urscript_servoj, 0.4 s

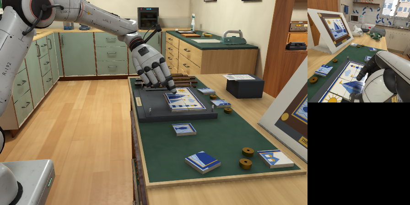R joints -50 29 78 -87 114 115, 602 316 67, 50 -10 -86, 3 -99 13, 23, tips 21 36 177, 22 98 178, 9 62 105, -14 57 94, -31 55 85. Torso joints 330. Base. Camera 421 -562 346, 12 93 -36, 99 -13 1
servoj([-0.8777, 0.5108, 1.3602, -1.5134, 1.9973, 2.0153])
rq_move(213)
set_thumb([0.021, 0.036, 0.177])
set_index([0.022, 0.098, 0.178])
set_middle([0.009, 0.062, 0.105])
set_ring([-0.014, 0.057, 0.094])
set_little([-0.031, 0.055, 0.085])
set_torso([0.330])
set_base([0.000, 0.000, 0.0000])

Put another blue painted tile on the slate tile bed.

servoj([-0.7984, 0.4188, 1.4213, -1.4930, 1.9351, 1.9878])
rq_move(211)
set_thumb([0.022, 0.035, 0.177])
set_index([0.022, 0.097, 0.178])
set_middle([0.009, 0.062, 0.106])
set_ring([-0.014, 0.057, 0.093])
set_little([-0.030, 0.055, 0.084])
set_base([0.000, 0.000, 0.0003])
